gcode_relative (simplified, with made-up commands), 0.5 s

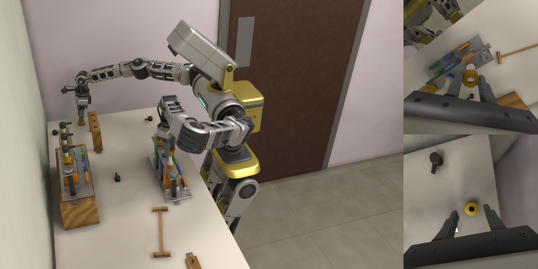R 577 -511 900, 17 1 -98, 1 -100 0, 57. L 274 94 1049, 1 0 -100, 71 71 0, 34. Base. Camera 600 1325 1983, -29 -78 -56, -95 33 3

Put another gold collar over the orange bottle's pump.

T1 G91 G1 X-0.4 Y-0.8 Z-31.8 A0.0 B0.0 C0.0 S23.0
T2 G91 G1 X-1.5 Y-0.9 Z-40.9 A0.0 B0.0 C0.0 S23.4
